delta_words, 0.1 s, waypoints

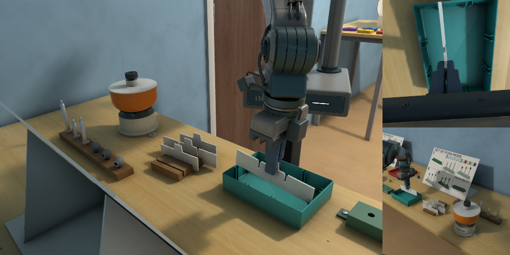R 139 332 511, -6 100 6, 73 0 69, 2. Camera 410, -2 43 90, 100 5 0

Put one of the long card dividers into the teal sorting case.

R left 1 down 21 away 1 tipnear 3 tipright 2 close 2
